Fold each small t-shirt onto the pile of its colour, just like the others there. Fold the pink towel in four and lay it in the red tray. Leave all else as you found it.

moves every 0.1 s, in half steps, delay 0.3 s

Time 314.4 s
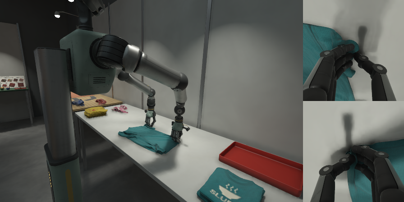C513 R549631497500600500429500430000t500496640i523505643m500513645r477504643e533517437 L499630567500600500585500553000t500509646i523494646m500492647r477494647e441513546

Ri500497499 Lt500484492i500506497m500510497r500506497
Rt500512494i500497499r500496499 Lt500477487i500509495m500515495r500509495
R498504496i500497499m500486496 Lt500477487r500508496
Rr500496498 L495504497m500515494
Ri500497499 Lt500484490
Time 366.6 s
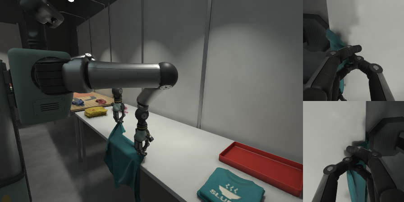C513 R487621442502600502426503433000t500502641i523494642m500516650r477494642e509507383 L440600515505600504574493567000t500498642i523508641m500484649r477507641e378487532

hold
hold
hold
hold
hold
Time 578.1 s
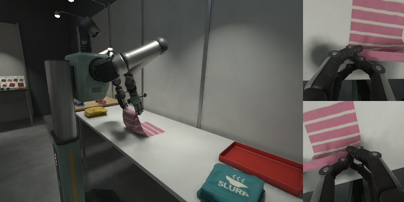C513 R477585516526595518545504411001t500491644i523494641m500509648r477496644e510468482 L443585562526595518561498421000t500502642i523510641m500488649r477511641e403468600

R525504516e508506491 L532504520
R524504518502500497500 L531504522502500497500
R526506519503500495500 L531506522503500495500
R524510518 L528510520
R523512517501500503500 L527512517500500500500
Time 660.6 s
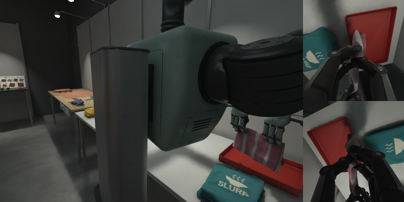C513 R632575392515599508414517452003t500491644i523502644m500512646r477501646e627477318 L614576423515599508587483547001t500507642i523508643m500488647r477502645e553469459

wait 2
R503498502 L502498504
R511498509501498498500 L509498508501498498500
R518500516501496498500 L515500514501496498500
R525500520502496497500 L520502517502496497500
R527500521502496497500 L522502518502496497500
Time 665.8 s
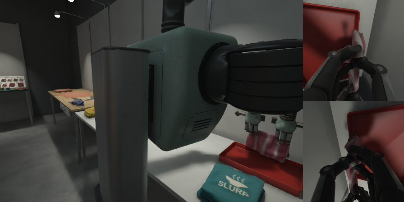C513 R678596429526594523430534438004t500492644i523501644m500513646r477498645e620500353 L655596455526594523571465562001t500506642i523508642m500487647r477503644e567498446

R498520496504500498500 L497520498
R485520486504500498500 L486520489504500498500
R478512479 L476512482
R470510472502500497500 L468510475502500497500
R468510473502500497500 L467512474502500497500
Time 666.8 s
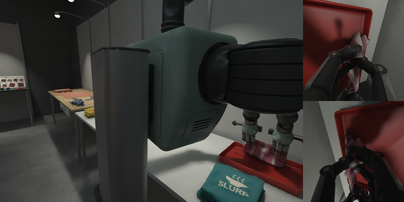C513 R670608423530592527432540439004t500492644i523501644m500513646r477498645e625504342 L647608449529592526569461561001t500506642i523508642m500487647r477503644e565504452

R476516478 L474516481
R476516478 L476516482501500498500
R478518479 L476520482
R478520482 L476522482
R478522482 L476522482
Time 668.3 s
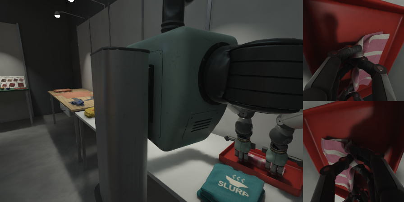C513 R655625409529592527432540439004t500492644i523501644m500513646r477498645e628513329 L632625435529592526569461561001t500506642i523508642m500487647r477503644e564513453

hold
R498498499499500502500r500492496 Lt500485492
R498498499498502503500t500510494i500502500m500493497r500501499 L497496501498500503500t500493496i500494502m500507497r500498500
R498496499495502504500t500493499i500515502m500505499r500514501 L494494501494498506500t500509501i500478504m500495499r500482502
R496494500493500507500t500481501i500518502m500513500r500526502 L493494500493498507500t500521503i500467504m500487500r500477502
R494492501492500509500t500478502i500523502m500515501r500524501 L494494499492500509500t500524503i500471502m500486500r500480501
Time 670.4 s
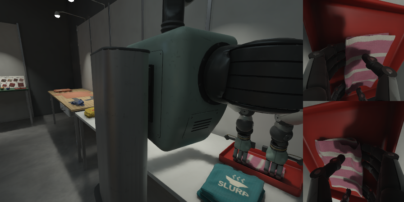C513 R654624408521596519428528436038t500471645i523527647m500527647r477527647e627511333 L630624434521596519572472564038t500529645i523473647m500473647r477473647e563512454

R488464493495498504500 L488466493e501474503
R492462495498500503500 L492462495498500503500e503476499
R493462496498500503500 L493462496498500503500e502482501
R495462497498500503500 L494462499498500503500e501480503
R497462498496500502500 L496462500
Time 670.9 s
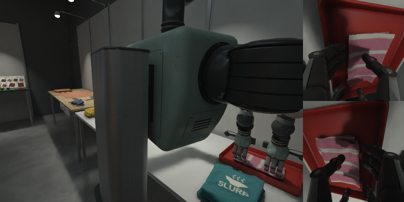C513 R651615406517597515427523435038t500471645i523527647m500527647r477527647e628506331 L628615432517598515573478565038t500529645i523473647m500473647r477473647e563507456

R499464497 L497462501499500502500
R499464497 L495466504
R502464497 L494464506
R506464494499500502500 L493466507499500502500
R507466493 L494466510
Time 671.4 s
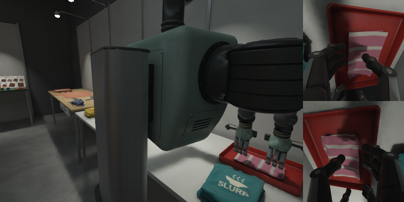C513 R651607405515598514427521435038t500471645i523527647m500527647r477527647e629500330 L627607432515598514573480565038t500529645i523473647m500473647r477473647e562501458

R510466492 L492466514
R511466490 L489466514499500502500
R512466489499500502500 L489466517
R516466489 L488466519
R519466488 L486468522497500501500
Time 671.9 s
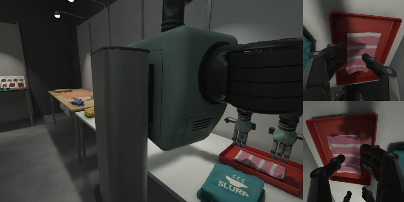C513 R654598403514598513427520434038t500471645i523527647m500527647r477527647e629495327 L625598435514598513573481565038t500529645i523473647m500473647r477473647e559495461

R520468487499500502500 L488468523
R522468488 L489468526
R522470488e497482505 L489470526
R516476489 L491476522
R513480491498500499500 L492482516499500502500
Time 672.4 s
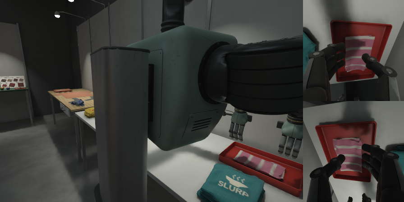C513 R660589400513598513427518434038t500471645i523527647m500527647r477527647e629490324 L623590441514598511573482565038t500529645i523473647m500473647r477473647e554490467

R506490494 L495490508
hold
hold
hold
hold
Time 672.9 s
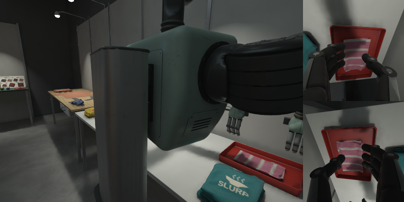C513 R663586398513598512427517434038t500471645i523527647m500527647r477527647e628487324 L622586445513599511574483566038t500529645i523473647m500473647r477473647e552488469

hold
hold
R497498501
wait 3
R490492494500502500500t500496500i500504500m500504500r500504500 L490492501t500503500i500496500m500496500r500496500
R481484488t500493500i500507500m500507500r500507500 L483484501500502500500t500507500i500493500m500493500r500493500
R475478484499504502500t500490500i500510500m500510500r500510500 L474478500500504500500t500510500i500490500m500490500r500490500
R468474480499506502500t500488500i500511500m500511500r500511500 L467474500499504502500t500512500i500489500m500489500r500489500
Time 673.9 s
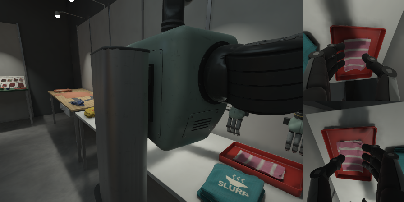C513 R663585398513598511426517435039t500471645i523528647m500528647r477528647e628487324 L621586445513599511574483565039t500529645i523472647m500472647r477472647e551487469

R464472478499504502500t500488500i500512500m500512500r500512500 L464470501499504502500t500512500i500488500m500488500r500488500
R464470478499504502500t500487500i500512500m500512500r500512500 L464470501499504502500t500512500i500488500m500488500r500488500e478472512
R464472478499506502500t500487500i500512500m500512500r500512500 L464472501499506502500t500513500i500488500m500488500r500488500e479464508
R467472477499506502500t500487500i500512500m500512500r500512500 L466472502t500513500i500488500m500489500r500489500e480466506
R467470477499506502500t500488500i500511500m500511500r500511500 L464472501499504502500t500512500i500489500m500489500r500489500e479472508
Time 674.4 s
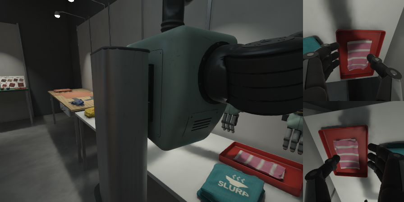C513 R654578392512599510423516438074t500454645i523545647m500545647r477546647e628483317 L612578445512599510577484562073t500546645i523455647m500455647r477455647e546482474

R464472478499504502500t500492500 L464472501499506502500
R464472478499504502500 L464470501499506502500
R467472477498506503500 L466472502499504502500
R466470479e490472489 L467472500499504502500
R466472479497504501500e487462490 L465472499501506503500e476472504
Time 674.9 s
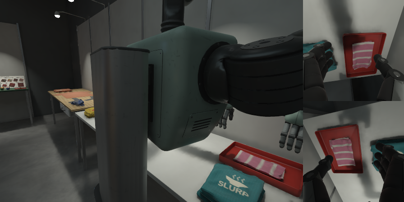C513 R645571386511599509420515442099t500441645i523558647m500558647r477558647e628479309 L603571445512599508580486559098t500558645i523442647m500442647r477442647e538474477

R464472478497506501500e489470488 L464470501501506503500e477462500
R465472476499506502500e491478485 L464470501499504502500e473468502
R465472476499506502500e488474485 L465472499499504502500
R466472479499506502500e485468486 L467472500499504502500
R466472479499504502500e487472487 L466472502499506502500
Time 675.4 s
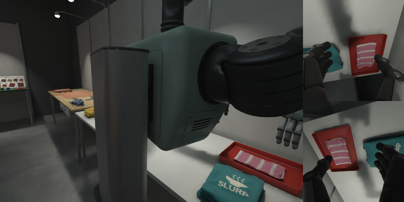C513 R637564381511599508417513445100t500441645i523558647m500558647r477558647e625471305 L595564446511599508582487555099t500559645i523442647m500442647r477442647e530467479

R466472479499504502500 L466472502499506502500
R464472478498504503500 L464472501499504502500
R467472477499506502500e485478486 L467472500499504502500e470480503
R474478481499504502500e483472489 L472476499499504502500e474474496
R480484487499502502500e486478496 L479484499e483478494
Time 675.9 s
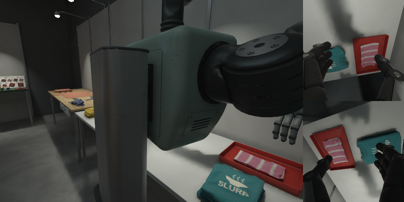C513 R627556375509599506414511449100t500441645i523558647m500558647r477558647e621464299 L585556446510599506585489551099t500559645i523442647m500442647r477442647e522463482

R488490493 L488492500
hold
L500498500500502500500
hold
L497498498500500500500
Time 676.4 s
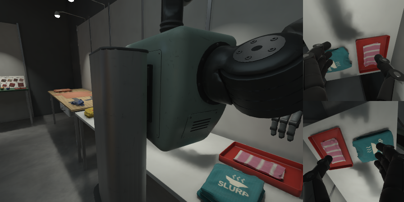C513 R624553372509599506414510451100t500441645i523558647m500558647r477558647e618460297 L582553446509599505586489550099t500559645i523442647m500442647r477442647e517459482

hold
hold
hold
hold
hold
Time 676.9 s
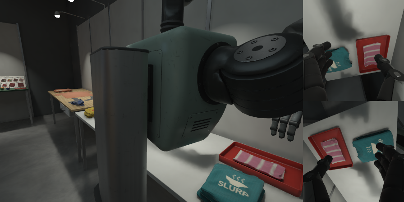C513 R624553372509599505414510451100t500441645i523558647m500558647r477558647e618460297 L582553446509599505586489550099t500559645i523442647m500442647r477442647e517459482

hold
hold
hold
hold
hold
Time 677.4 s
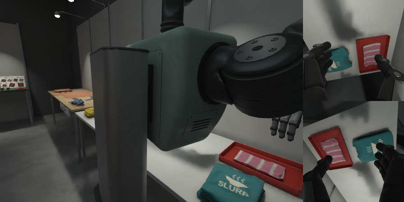C513 R624553372508599505414510451100t500441645i523558647m500558647r477558647e618460297 L582553446509599505586489550099t500559645i523442647m500442647r477442647e517459482

hold
hold
hold
hold
hold
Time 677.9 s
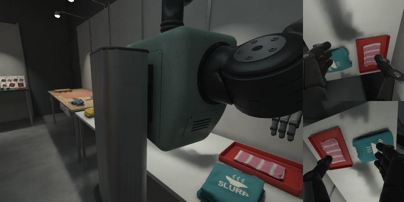C513 R624553372508599505414510451100t500441645i523558647m500558647r477558647e618460297 L582553446509599505586489550099t500559645i523442647m500442647r477442647e517459482

done
